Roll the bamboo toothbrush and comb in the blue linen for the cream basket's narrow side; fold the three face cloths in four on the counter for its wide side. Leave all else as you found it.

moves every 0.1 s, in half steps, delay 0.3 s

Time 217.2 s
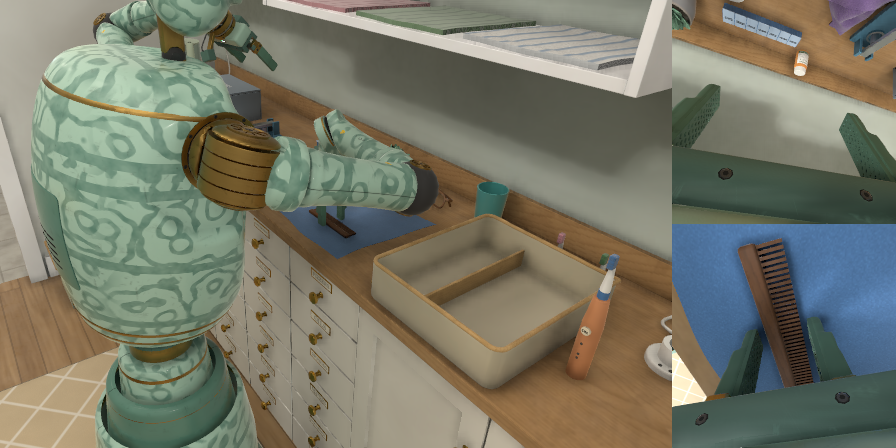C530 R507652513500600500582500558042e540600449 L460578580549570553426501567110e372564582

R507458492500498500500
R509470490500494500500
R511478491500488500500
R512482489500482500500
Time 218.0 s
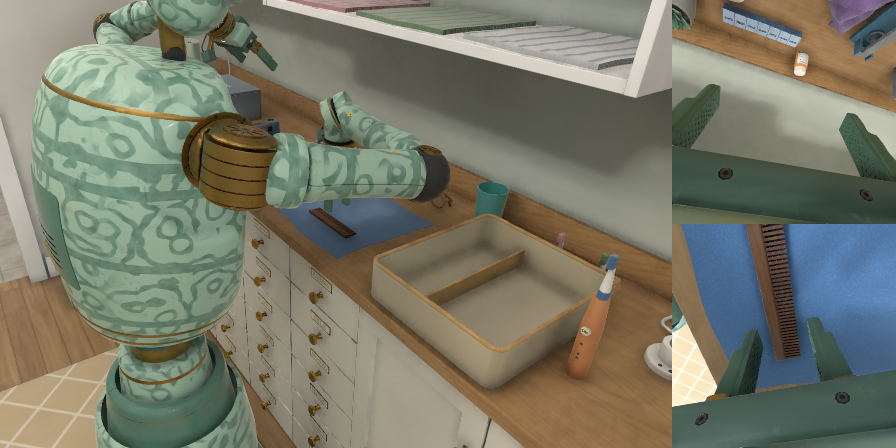C530 R511641510500600500574500567042e544591445 L460578580549570552426501567110e372564582

R523484482500472500500
R525486481500470500500
R528486478500468500500
R531488476500466500497e512480468
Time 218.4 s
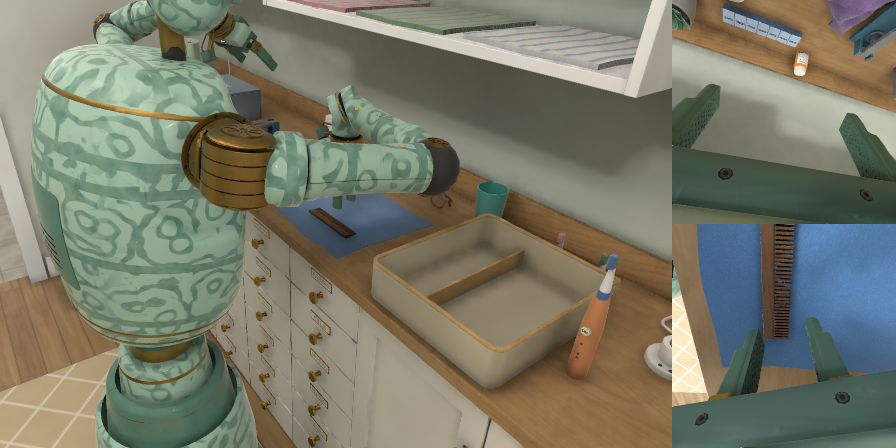C530 R515637506500600500558500581039e547586441 L460578580549570552426501567110e372564582

R531490474500466500500
R532492473498464499500
R533496471498462499500
R535498471500464500500
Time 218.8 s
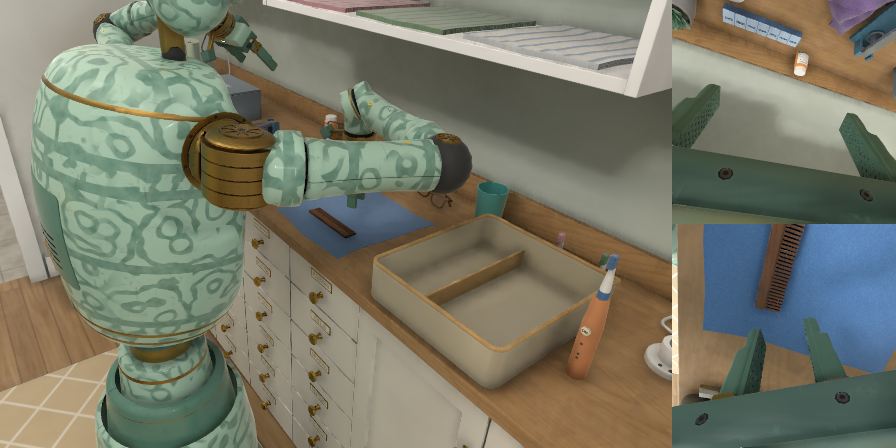C530 R522634501500600501536500593036e550583434 L460578580549570552426501567110e372564582

R535500469498464499500
R534500467496462499497
R537502464494462498500
R537504464494464498500
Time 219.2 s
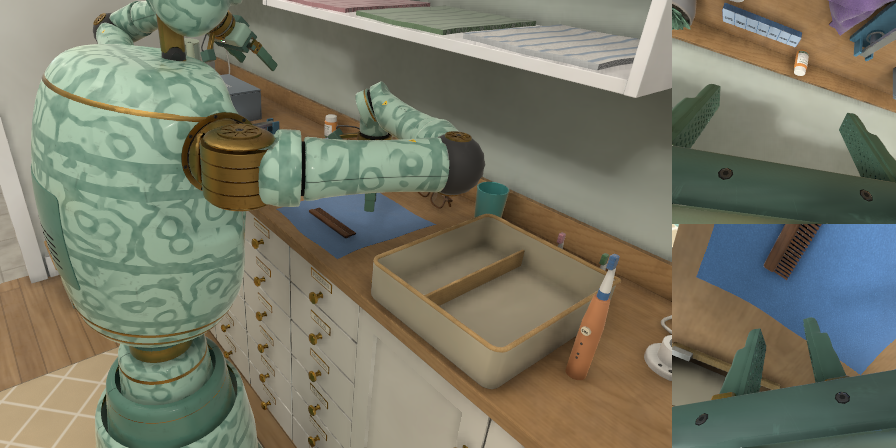C530 R530633495500600500508500600036e552579426 L460578580549570552426501567110e372564582

R537506464494466498500
R540508462494466498497
R537508464494468498500
R531508468496470499500
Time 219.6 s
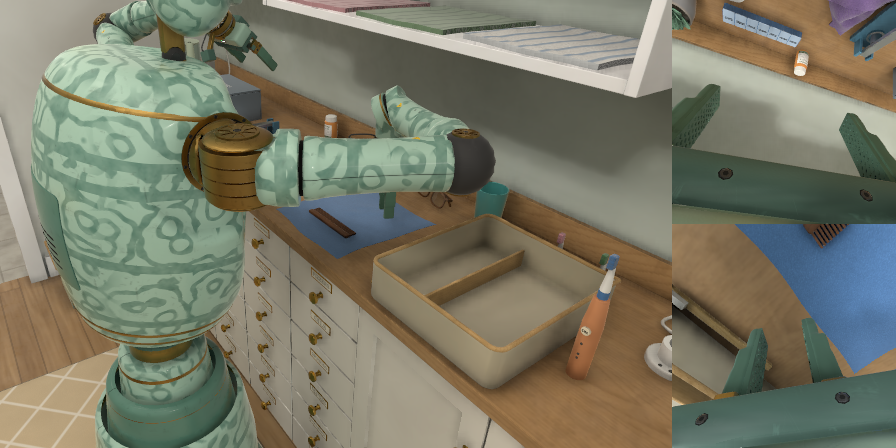C530 R538634487502600496480504598033e552575418 L460578580549570552426501567110e372564582

R528510471496470499500
R523512474494472498500
R519510479496476499500
R516510482496478499500
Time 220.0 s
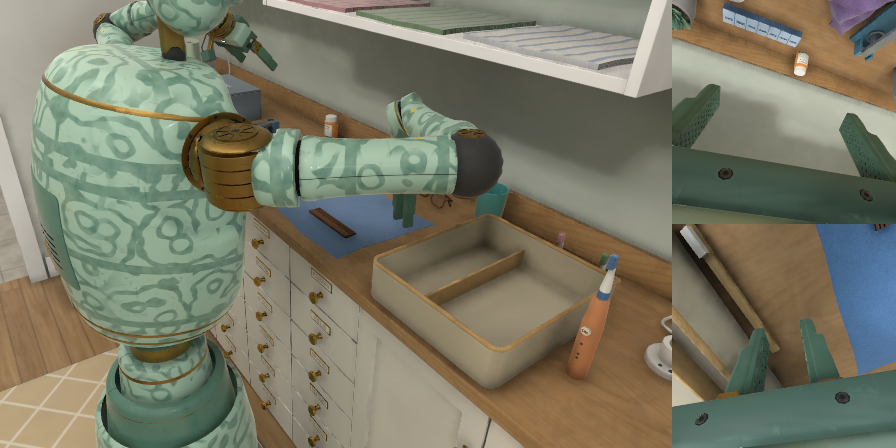C530 R545635480504600494457507590030e552573412 L460578580549570552426501567110e372564582

R513512485496480499500
R509518486498484499500
R506528489
R505542491
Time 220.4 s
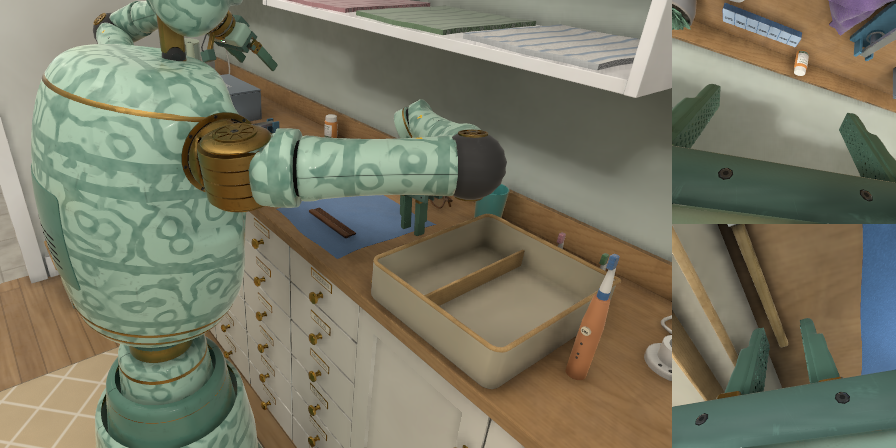C530 R549637476505600492444510582030e552572410 L460578580549570553426501567110e372564582

R504552493e501528498
R504552495
R503532499
hold
